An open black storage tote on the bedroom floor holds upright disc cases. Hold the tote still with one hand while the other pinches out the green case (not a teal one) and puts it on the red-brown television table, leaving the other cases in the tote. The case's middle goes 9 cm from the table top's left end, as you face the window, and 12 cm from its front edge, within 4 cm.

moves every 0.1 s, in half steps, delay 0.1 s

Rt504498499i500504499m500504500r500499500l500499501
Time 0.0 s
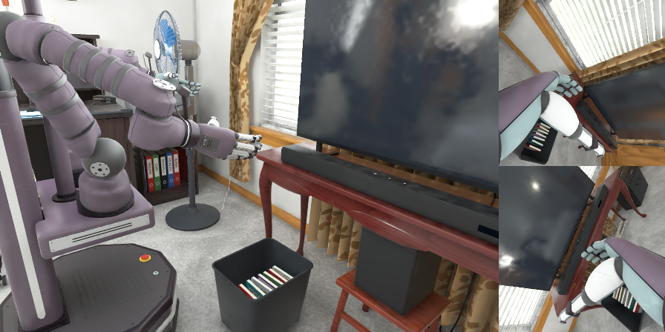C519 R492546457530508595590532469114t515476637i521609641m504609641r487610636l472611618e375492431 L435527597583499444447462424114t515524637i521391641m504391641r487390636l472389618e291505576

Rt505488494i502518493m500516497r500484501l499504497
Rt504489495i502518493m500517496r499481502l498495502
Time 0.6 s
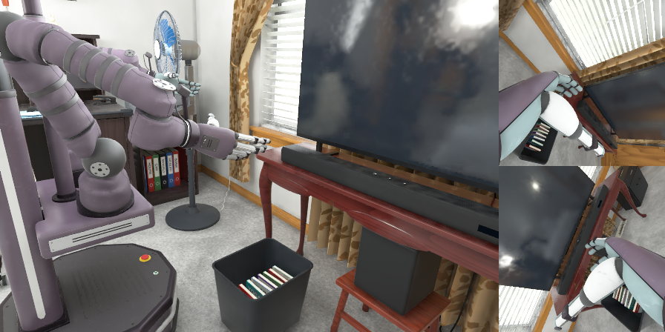C519 R492546457530508595590532469114t521467634i524641626m504633637r484578636l464593625e375492431 L435527597583499444447462424114t515524637i521391641m504391641r487390636l472389618e291505576

Rm500507499r503483496l497482502
Rm500506499r503484495l498482501
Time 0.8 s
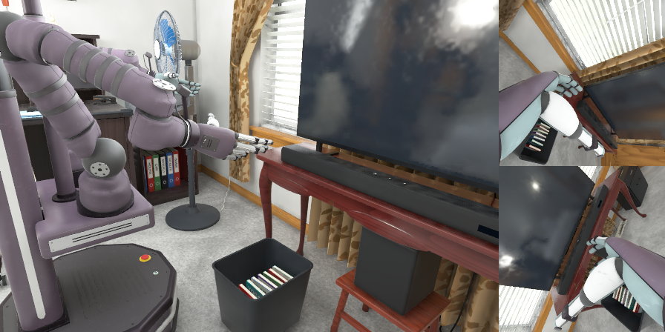C519 R492546457530508595590532469114t521467634i525644624m504638636r486567634l462579628e375492431 L435527597583499444447462424114t515524637i521391641m504391641r487390636l472389618e291505576

Rm500506498r502484493l501483500
Rm500506498r502485492l504484499
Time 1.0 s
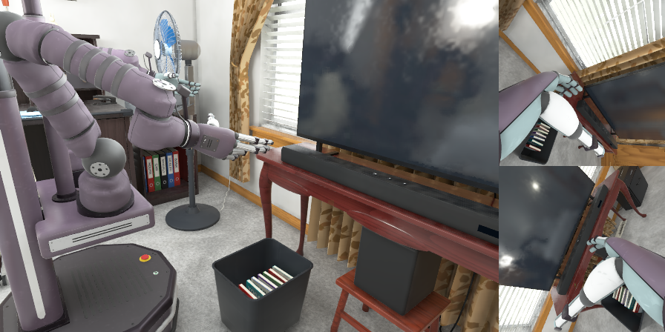C519 R492546457530508595590532469114t521467634i525644624m504641635r487558631l461571628e375492431 L435527597583499444447462424114t515524637i521391641m504391641r487390636l472389618e291505576

Rr502486492l505485498
Rr502487491l505485496
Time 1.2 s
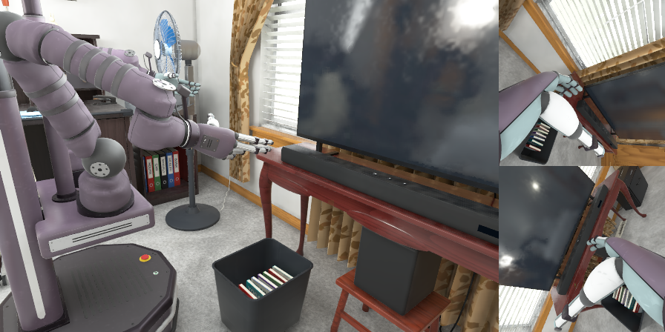C519 R492546457530508595590532469114t521466633i525645624m504646634r489546624l465557626e375492431 L435527597583499444447462424114t515524637i521391641m504391641r487390636l472389618e291505576

Rr502488490l505485495
Rr501489489l505486494
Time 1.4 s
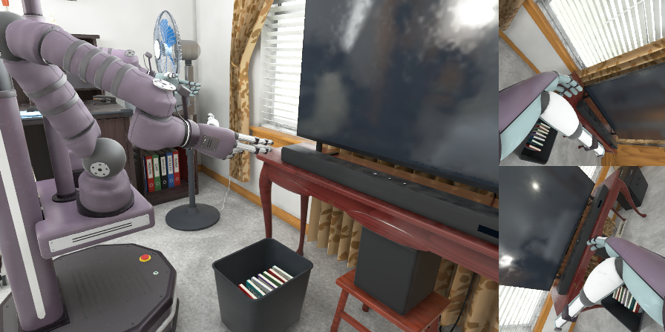C519 R492546457530508595590532469114t521466633i525645624m504646634r490537617l469547623e375492431 L435527597583499444447462424114t515524637i521391641m504391641r487390636l472389618e291505576

R503502501r502490489l505487493 L502502499503500501500t500494502i500507500m500507500r500507500l501505503
R510508506497500502500r501491488l505487492 L509510500509500504500t500489502i500512500m500512500r500512500l501510503
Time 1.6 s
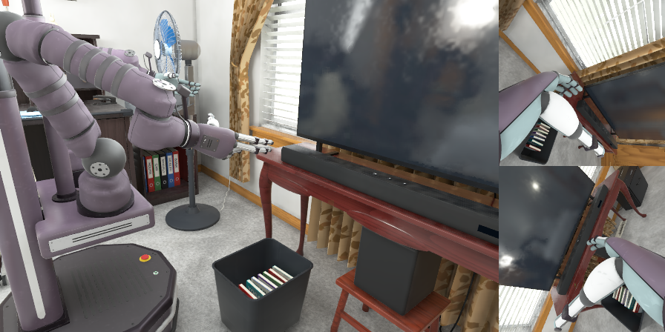C519 R492546457530508595590532469114t521466633i525645624m504646634r491530610l472538619e375492431 L435527597583499444447462424114t515523638i521393641m504393640r487392636l472390619e291505576

R521518513494500506500r501492488l505488491 L517520497517500506500i500512500m500512500r500512500l500510502
R535530522490500508500r501493487l504488491 L527532499528500510500t500487500i500512500m500512500r500512500l500511500
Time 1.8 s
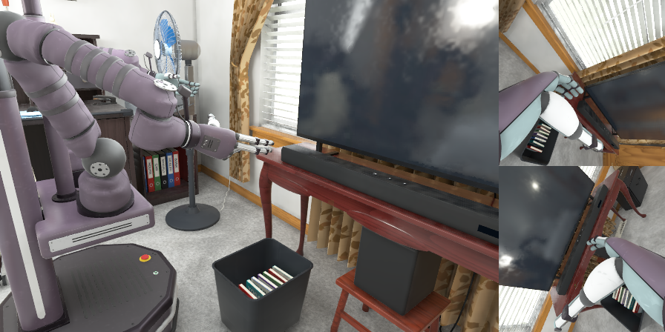C519 R493547458530510595589533469114t521466633i525645624m504646634r492524601l476529613e376492431 L436528596583502444448464422097t515514640i521402641m504402640r488402636l473399621e292503576

R546542529489502509500r501494487l503489490 L535542497539502513500t500488500i500512500m500512500r500512500l500510499
R554552536485502510500r501495487l504492491 L539548497545502516500t500494501i500503500m500501500r500506500l500506499
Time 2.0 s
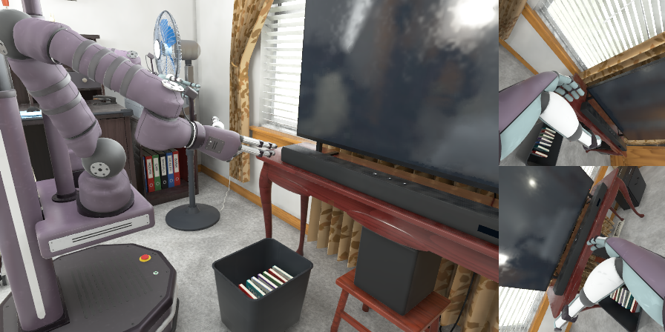C519 R497550460529513595589534468114t521466633i525645624m504646634r493520592l478521606e381491431 L438532596582510444449470419080t515506640i521410641m504410641r488410636l473407621e295501576

R558560543482502512500r500496487l503496493 L543552495548504517500t501481500i500510499m500506499r500504500l500504500
R559564545479502512500r500497488l502498495 L543554495548506517500t500492501i500504500m500503500
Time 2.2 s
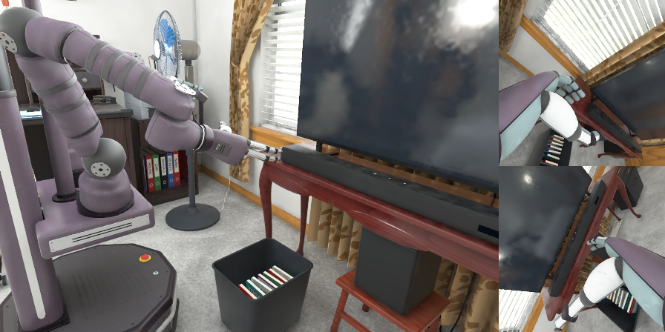C519 R501555463529518594587535466114t521466633i525645624m504646634r493517583l481517601e387489431 L442536596581522445449479416073t515500641i521413640m504411640r488412636l473409621e300498575

R560566547479502512500r500500491l501499495 L543556495547508515500t501480499i500512499m500508499l500502500
R558568548478502510500r500502493l500499495 L540558494547508515500t499509499i500497500m500501500
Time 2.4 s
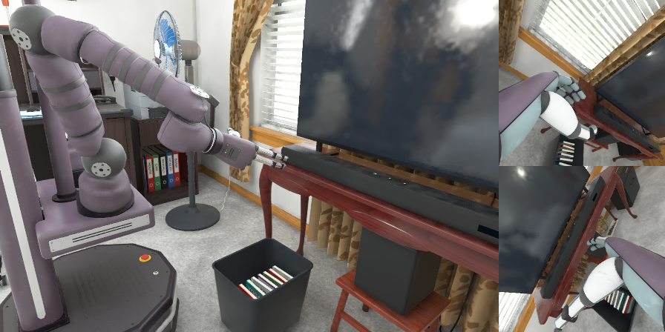C519 R505559466529523593586536464114t521466633i525645624m504646634r493516578l481517598e390489431 L444540596579530447449486415062t515493641i521417640m504414640r488413636l473411621e303496574

R557570549478502510500r500503495l500499495 L540558494549510514500
R555572550476500511500r500503495l500499495 L539560492549512514500m500498501
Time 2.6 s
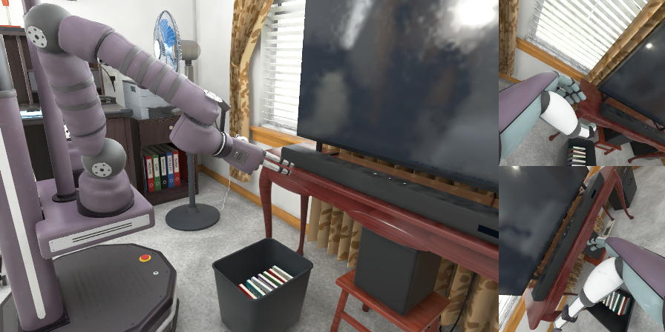C519 R511567471528531591585536461114t521466633i525645624m504646634r493518572l481516594e401488433 L448547595576543451446497416067t515498640i521416640m504416640r488413636l473411621e311492574

R552572549476500511500r500503496l501500495 L539560492547514515500
R549572551475500509500r499503496l501500495 L537562493547514515500
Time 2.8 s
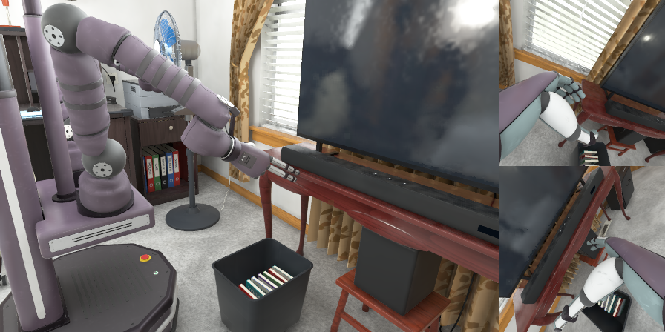C519 R514572473527536589584536459114t521466633i525645624m504646634r493520570l482515591e405488433 L451551595573550453444505417071t515501640i521414640m504415640r488413636l473411621e314491573

R547572552475502509500r499504496l501500495 L536564491547516515500
R545572553474502507500r499504496l500500495 L537566489546518513500
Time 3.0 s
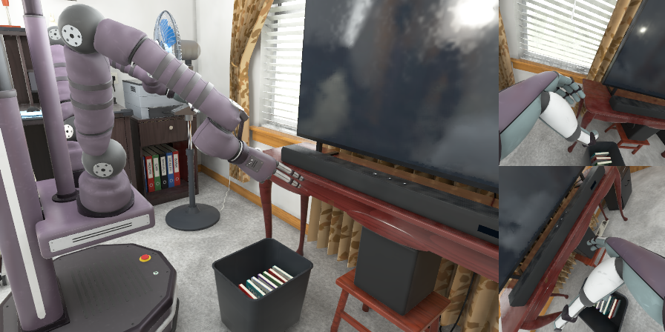C519 R519580478526545586583535456114t521466633i525645624m504646634r492523566l482516587e416488437 L454558594567562459439515422072t515502639i521414640m504415641r488413636l473411621e323488572

R544574554474502507500r500504496l500500495 L537568489546520513500
R542576555474500507500r500504497l500501495 L536570487545522511500
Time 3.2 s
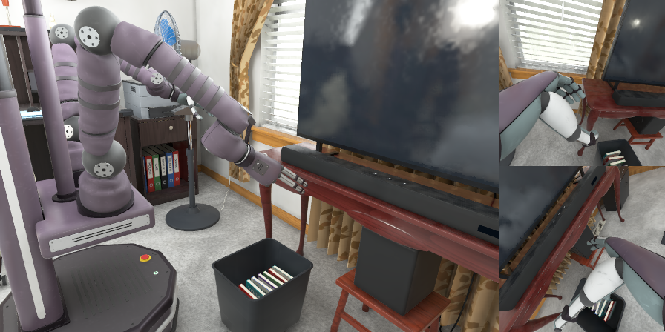C519 R523586483525551582582534453114t521466633i525645624m504646634r492526564l482516583e423489440 L457564594562569464434522428072t515502639i521414640m504415641r488413636l473411621e330487571

R540576556474500507500r500504497l500501495 L535570485544524512500
R536576556473500506500l500501495 L534574483543524511500
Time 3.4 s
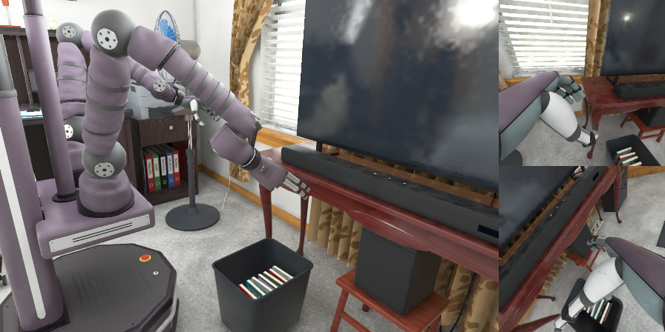C519 R527593487524558578581532451114t521465633i525645624m504646634r492529561l482516580e430490443 L460570593558576469429528436072t515502639i521414640m504415641r488413636l473411621e338486570

R534576557473500506500l500501495 L534576483543526511500
R529576557472500504500l500501495 L533580482543528511500
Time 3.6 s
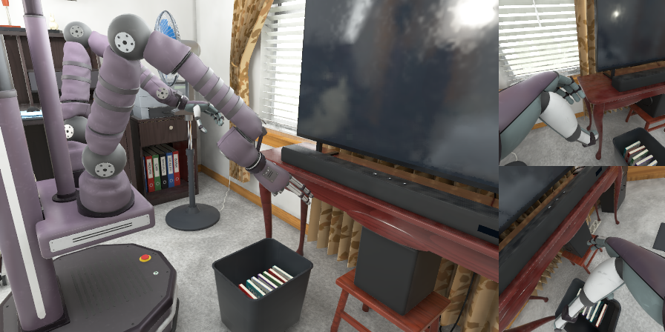C519 R530600491523564573581530449114t521465633i525645624m504646634r492530561l482517576e436492447 L463577592553581475423533445072t515502639i521414640m504415641r488413636l473411621e345485568

R529576560472500504500l500502496 L532582480540530510500
R524578560471500505500l499502496 L530584476539532508500
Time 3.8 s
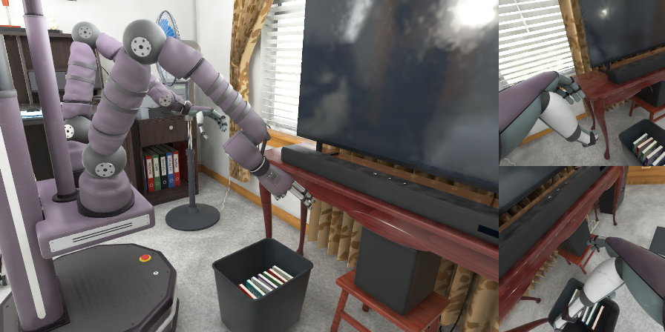C519 R531605495522568570581528448114t521465633i525645624m504646634r492530561l482518574e440493449 L465582591549584479419536453072t515502639i521414640m504415641r488413636l473411621e349485568

R522578561471500505500l499502496 L529586475539532508500
R519578563470500503500l499502496 L527588474538534506500
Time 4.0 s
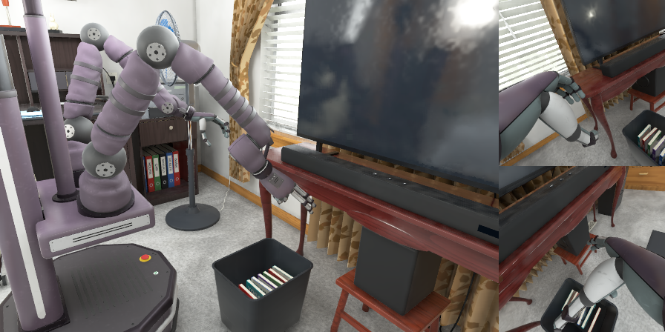C519 R534613500520575562580524445114t521465633i525645624m504646634r492530561l482520570e449497457 L468591589545588486414538467072t515502639i521414640m504415641r488413636l473411621e361487566

R516580562471500502500l500502496 L526592472535536506500
R512580562470500500500l500502496 L524594469534538504500
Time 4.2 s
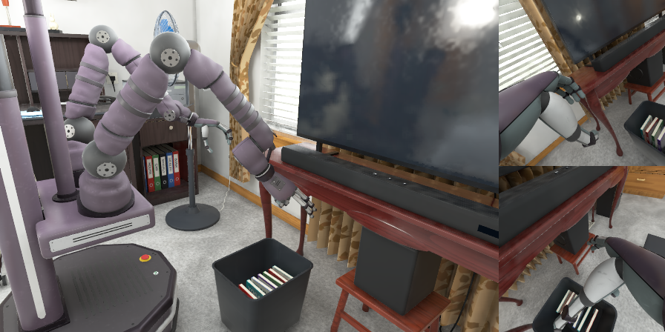C519 R535619504520579557580521444114t521465633i525645624m504646634r492530561l481521568e451499460 L470596588542590490411539477072t515502639i521414640m504415641r488413636l473411621e365488566

R510580563470500500500l499502496 L523598467534540504500
R506580565469502501500l499502496 L521600463531540503500
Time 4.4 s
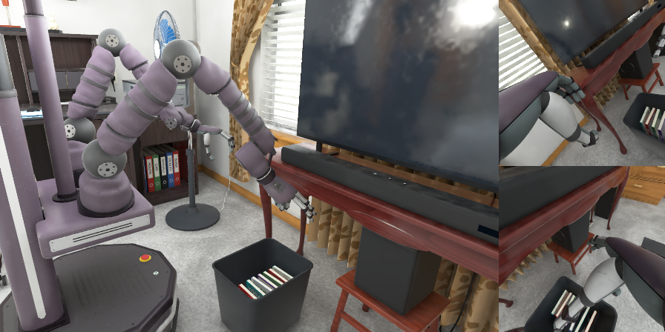C519 R536626508519584551580517442114t521465633i525645624m504646634r492530561l481522565e456503466 L472604585540591494409540491072t515502639i521414640m504415641r488413636l473411621e373491565

R504580564468502500500l499503497 L518604463530542501500
R499580564468502500500l499503497 L514606460527542499500e600564495
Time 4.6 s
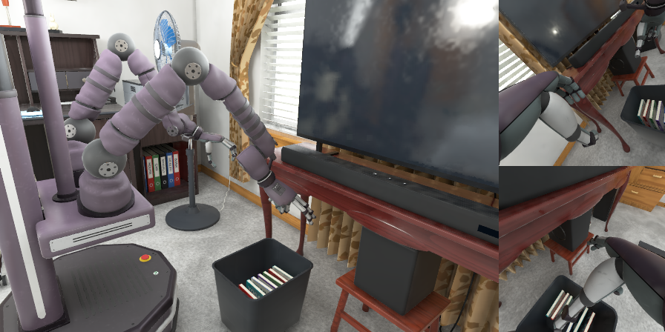C519 R537634515519589541580510440114t521465633i525645624m504646634r492530561l480524562e463509477 L474615582538592499408538509072t515502639i521414640m504415641r488413636l473411621e385497564

R494580563470502499500l499503497 L512608456525544495500e598572496
R489578563470502499500l499503497 L509610454524546494500e598580498
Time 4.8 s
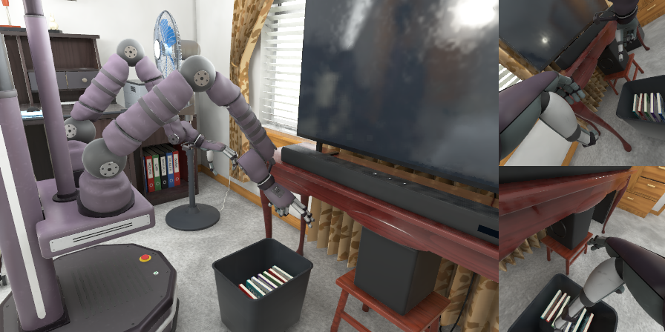C519 R537641519519592533579505439114t520465633i525645624m504646634r492530561l480526560e466515484 L475624579539592501410538523072t515502639i521414640m504415641r488413636l473411621e393502564

R487578562470502499500l499503497 L505614451520546491500e593588503
R483574560470504499500l499503497 L501616449519546489500
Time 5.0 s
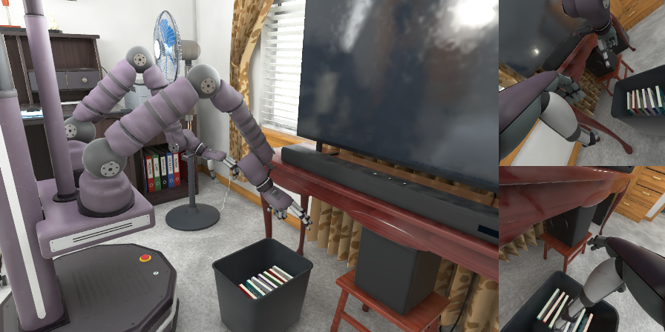C519 R537646523520594527579501439114t520465633i525645624m504646634r492530561l479528559e467518488 L476631576540591502414538533072t515502639i521414640m504415641r488413636l473411621e397505564

R481574556469504497500 L498616446516546487500
R477572554469504497500l500501499 L493616442514546483500
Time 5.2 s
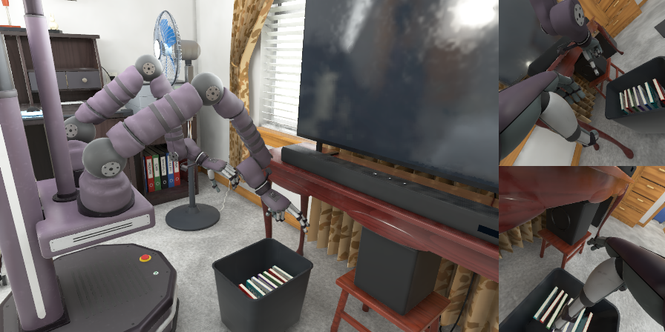C519 R535654528521597516578494438114t520465633i525645624m504646634r492530561l478530556e469527499 L476643571544590501422538549072t515502639i521414640m504415641r488413636l473411621e408516564

R474572551470504496500 L488614441510546481500
R471570546470506496500 L483612441507546476500e564624517
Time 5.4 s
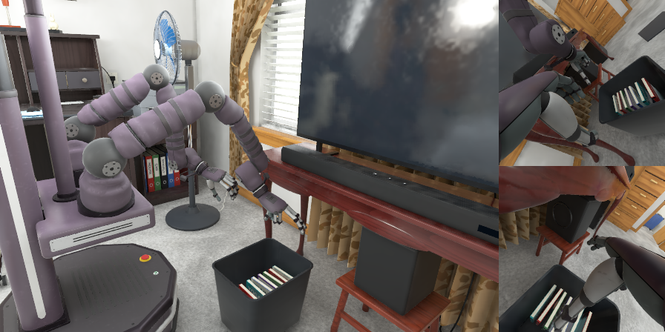C519 R533660532521597507577488438114t520465633i525645624m504646634r492530561l478530556e469534506 L476652566548587498431540560072t515502639i521414640m504415641r488413636l473411621e414525566

R467568544470506496500 L480608440505544472500e557630516
R463568541470508496500 L477604442501540470500e548634517
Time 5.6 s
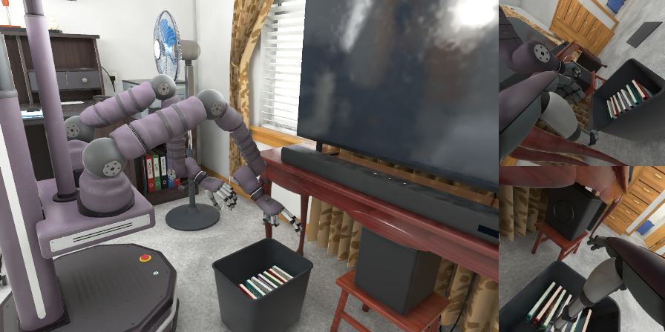C519 R531666535523597499576482438114t520465633i525645624m504646634r492530561l478531556e468541512 L475661561554584493442543569072t515502639i521414640m504415641r488413636l473411621e419536567

R461566537471508493500 L473596444500536468500
R460562531474508494500 L472584449498532467500
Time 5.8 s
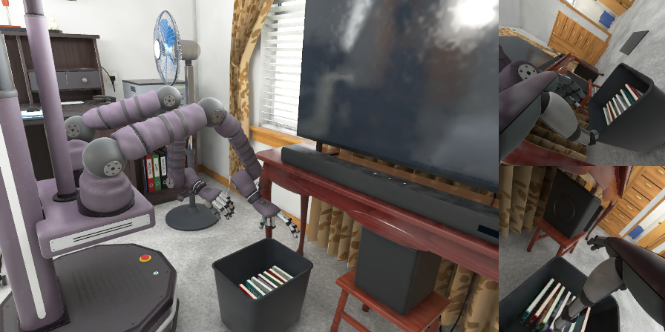C519 R528672538524597490574475438114t520465633i525645624m504646634r492530561l478531556e467549518 L473669556560579487454547575072t515502639i521414640m504415641r488413636l473411621e422546568

R462556526476508493500 L473570456497528470500
R463548520479508496500 L476554465495520475500
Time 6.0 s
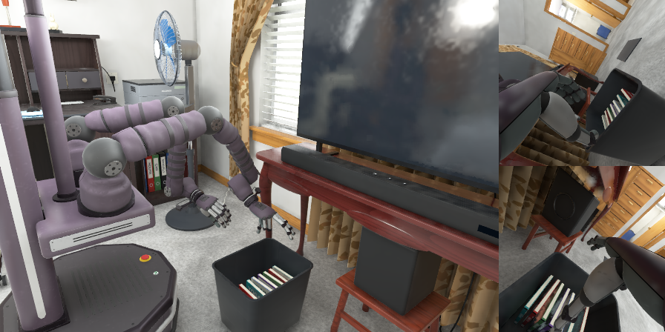C519 R526675539525596484573471438114t520465633i525645624m504646634r492530561l478531556e466553521 L472674553565574483463551578072t515502639i521414640m504415641r488413636l473411621e423551569

R468540516482506496500 L481540474496514480500
R472530511485504497500 L486524483498508488500
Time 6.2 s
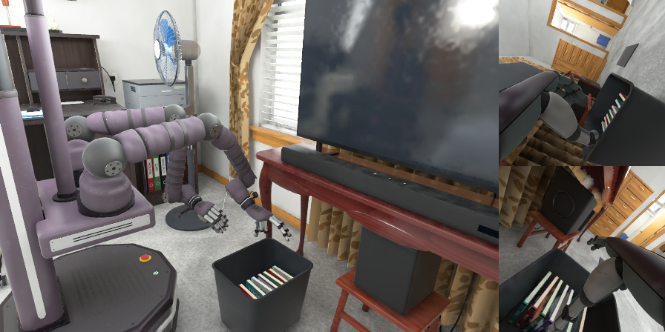C519 R522680541526594477571465438114t520465633i525645624m504646634r492530561l478531556e463562526 L470678549569568477472555579072t515502639i521414640m504415641r488413636l473411621e424562571

R477522508489504497500
R486514503 L498502497
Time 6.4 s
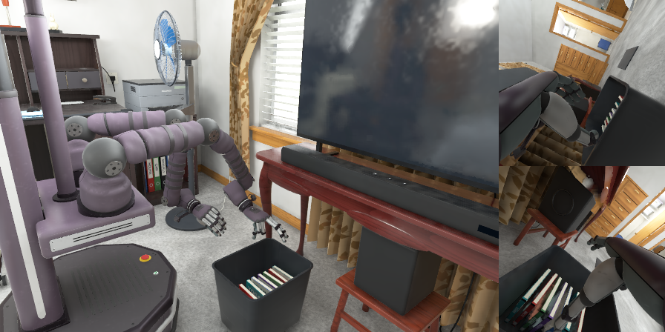C519 R520682541526593473570462439114t520465633i525645624m504646634r492530561l478531556e462566528 L469680548571567476475555579072t515502639i521414640m504415641r488413636l473411621e424565572

hold
hold
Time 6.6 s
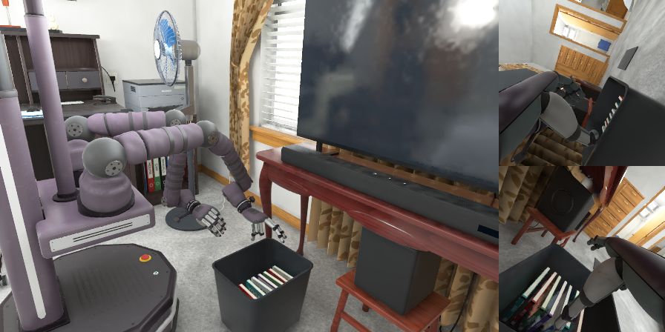C519 R520683542527592472569462439114t520465633i525645624m504646634r492530561l478531556e461567528 L469680548571566476475555579072t515502639i521414640m504415641r488413636l473411621e424565572

hold
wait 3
R499496498 L500496500
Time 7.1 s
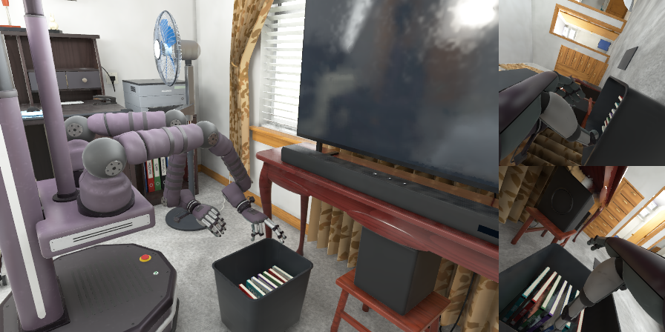C519 R519683542527592472569462439114t520465633i525645624m504646634r492530561l478531556e461567529 L469680548571567476475555579072t515502639i521414640m504415641r488413636l473411621e424565572

hold
hold
hold
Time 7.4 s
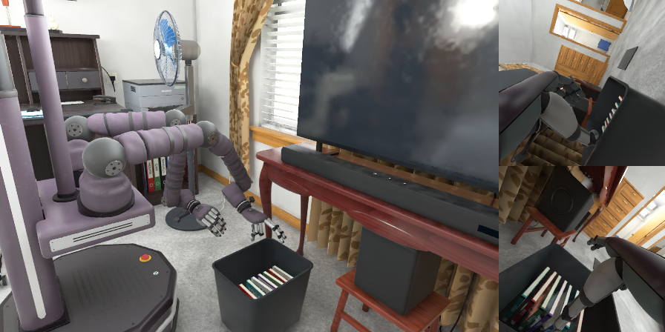C519 R519683541527592472569462439114t520465633i525645624m504646634r492530561l478531556e461567528 L469680548571567476475555579072t515502639i521414640m504415641r488413636l473411621e424565572

R506506494501500502500 L507512492t500495500i500505500m500505500r500505500l500505500
R513518486505500504500 L517528481
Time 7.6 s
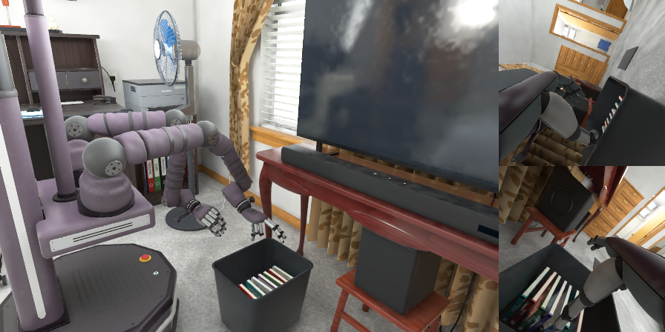C519 R520683541527592472569462439114t520465633i525645624m504646634r492530561l478531556e461567528 L470680548571567476475555579072t515502639i521415640m504415641r488414636l473412621e424565572

R521532477507500508500 L532548466i500505500m500505500r500505500l500505500
R527546471510500510500 L543562458t500497500i500505500m500505500r500505500l500505500e507564476
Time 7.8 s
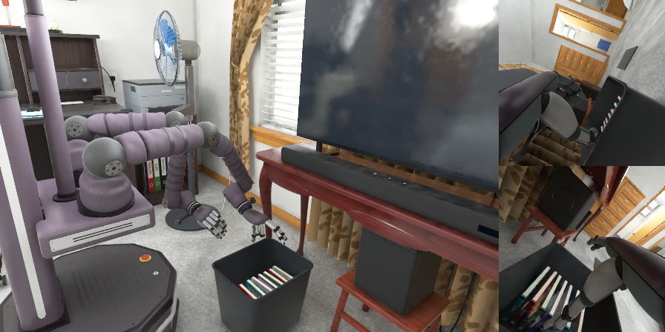C519 R521686540525593473570464438114t520465633i525645624m504646634r492530561l478531556e463568527 L472683545571567476475555579063t515497639i521419640m504420641r488418636l473416621e425568571

R531560469514500513500 L544572455i500505500m500505500r500505500l500505500e505576472
R533572468518500515500 L539578460t500497500i500505500m500505500r500505500l500505500e502584474
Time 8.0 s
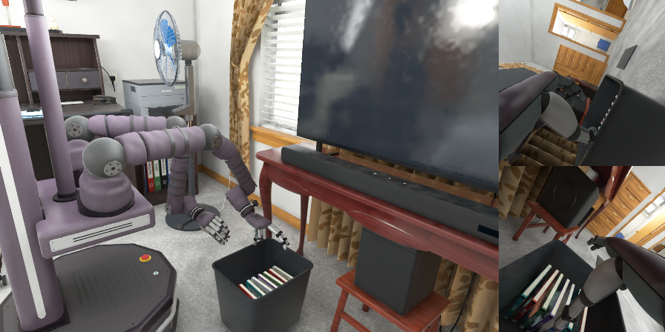C519 R523689538522594476571467438114t520465633i525645624m504646634r492530561l478531556e464569526 L475688543570567476475555579058t515496639i521422640m504422641r488421636l473419621e425571570

R530578472518498515500 L528576468t500497500i500504500m500505500r500505500l500505500
R527578478517498514500 L518570479t500497500i500504500m500505500r500505500l500505500
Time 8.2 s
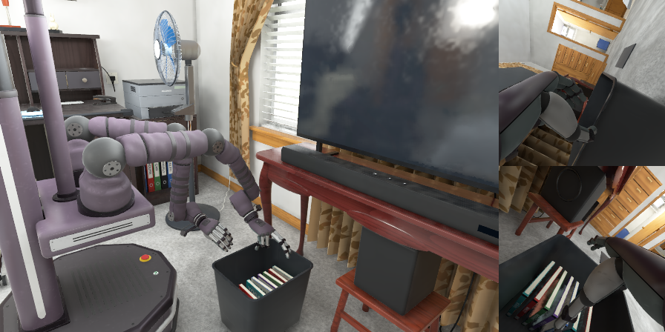C519 R525695536518596480572473436114t520465633i525645624m504646634r492530561l478531556e467572522 L478694539570567475475555579053t515494640i521425640m504426641r488424636l473422621e425578567

R521572484514498513500 L511556487t500497500i500504500m500505500r500505500l500505500
R517566489513500511500 L507544492t500496500i500504500m500505500r500505500l500505500
